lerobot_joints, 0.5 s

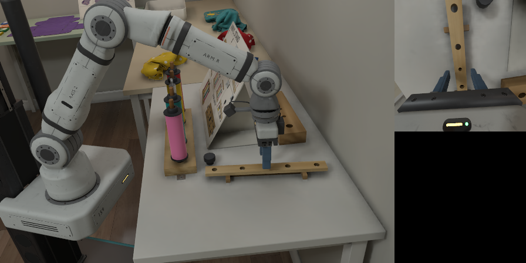R joints -9 30 89 0 61 -5, 630 91 56, 0 0 -100, -25 97 0, 50. Torso joints 332. Camera 734 -673 623, -30 80 -53, 95 29 -9
{"j1.pos": -9.2, "j2.pos": 30.4, "j3.pos": 88.9, "j4.pos": -0.2, "j5.pos": 60.5, "j6.pos": -5.4, "grip.pos": 45, "t1.pos": 331.7}

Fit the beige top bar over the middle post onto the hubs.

{"j1.pos": -9.2, "j2.pos": 32.7, "j3.pos": 91.2, "j4.pos": -0.2, "j5.pos": 56.0, "j6.pos": -5.3, "grip.pos": 25, "t1.pos": 331.7}
